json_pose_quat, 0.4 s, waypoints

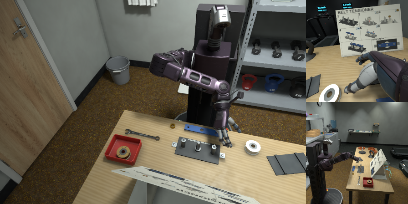R 493 147 84, 29 65 -70, 92 -40 0, 73, tips 12 -3 105, 20 82 106, 5 82 105, -8 34 55, -18 32 50. Base. Camera 1013 40 771, -65 -28 -71, -32 95 -8
{"arm": {"position": [0.493, 0.147, 0.084], "rotation": [0.211, -0.772, -0.505, -0.323], "gripper": 0.073, "thumb": [0.012, -0.003, 0.105], "index": [0.020, 0.082, 0.106], "middle": [0.005, 0.082, 0.105], "ring": [-0.008, 0.034, 0.055], "little": [-0.018, 0.032, 0.050]}, "base": [0.000, 0.000, 0.000]}

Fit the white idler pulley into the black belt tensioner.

{"arm": {"position": [0.466, 0.219, 0.066], "rotation": [0.224, -0.753, -0.529, -0.320], "thumb": [0.013, -0.003, 0.105]}}
